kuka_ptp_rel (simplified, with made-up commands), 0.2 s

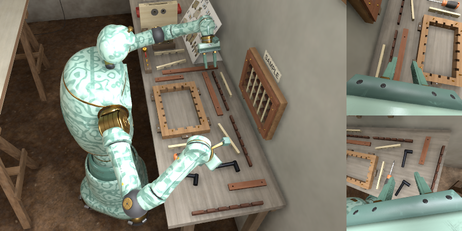R joints 30 76 17 113 -123 121 -39, 441 -418 234, 41 32 -85, 43 -89 -14, 51. L joints 85 35 -50 77 -124 115 -90, 599 168 174, 5 -55 -84, -100 1 -6, 37. Torso joints 258. Base. Camera 178 -981 1196, 12 63 -76, 98 -18 1

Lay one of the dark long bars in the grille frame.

R: PTP_REL {A1 6.96, A2 2.19, A3 -12.73, A4 -5.90, A5 -3.39, A6 -3.38, A7 2.51}
R: GRIP(42.0)
L: PTP_REL {A1 4.69, A2 -8.96, A3 -6.38, A4 -14.78, A5 -3.57, A6 0.20, A7 -3.92}
L: GRIP(31.1)
